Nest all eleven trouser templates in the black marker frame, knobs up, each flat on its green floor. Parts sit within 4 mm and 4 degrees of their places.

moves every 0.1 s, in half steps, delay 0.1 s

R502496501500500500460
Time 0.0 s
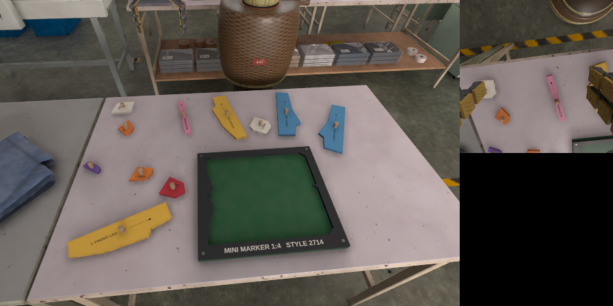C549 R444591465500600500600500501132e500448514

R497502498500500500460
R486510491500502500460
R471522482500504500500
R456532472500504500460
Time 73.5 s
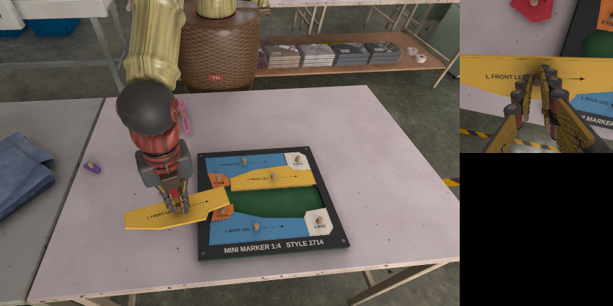C549 R475626320500600499593500537011e480505413

R605494521500508500500
R604496523501508498500
R605494521501510498500
R605496521501510498500
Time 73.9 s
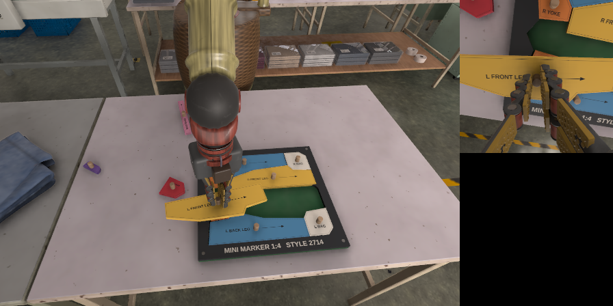C549 R498626325500600500595500531011e492501415

R603494520498510499500
R602498522498510499500
R599500522501510498500
R587508519501510498500
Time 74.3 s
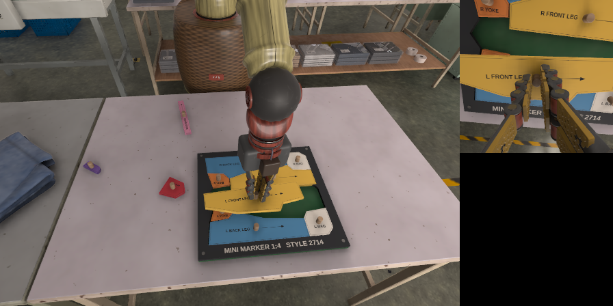C549 R521626329499600499597501523011e504500417

R570514513499508497500
R547524511499508497500
R530528509500508500500
R515528507500504500500
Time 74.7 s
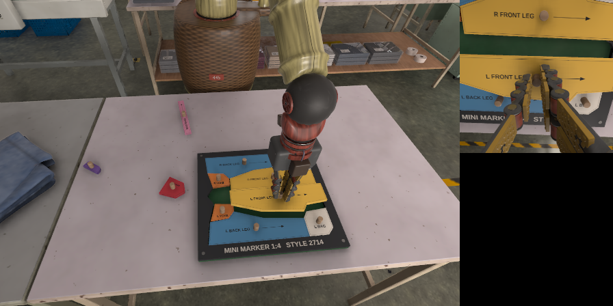C549 R535631331500600500599500517011e512503418

R504522505
R499510502
hold
hold
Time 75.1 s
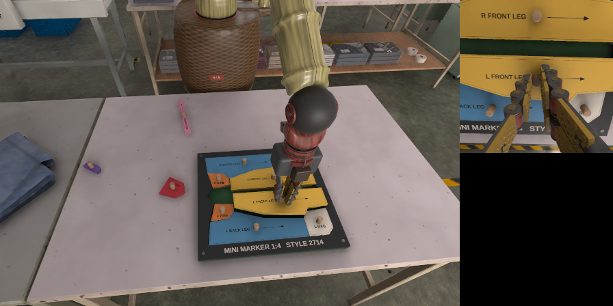C549 R537636332500600500599500516011e514506417

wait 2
R496498502
R494502501501498498500
R494506501
R497506501
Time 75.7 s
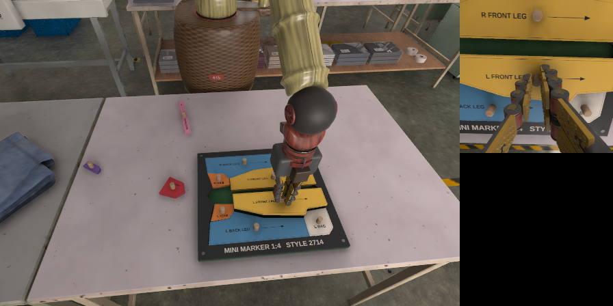C549 R536636332500600500599500516011e514507416

R499506502
R499504502
R500506500
R500508500499500497523
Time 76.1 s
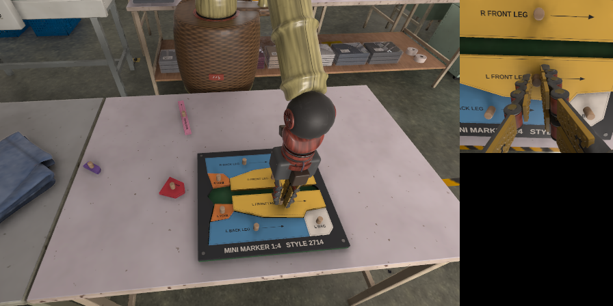C549 R536638331499600500599501517011e514509416

hold
R499496502500500500500
R499496502501500498500
R499496502499500497500
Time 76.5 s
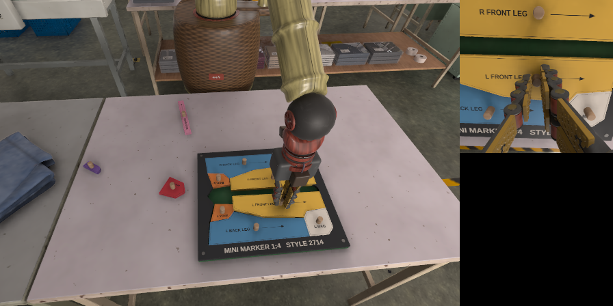C549 R536638331499600500599501517011e514510415

hold
hold
hold
R498482503501496498500
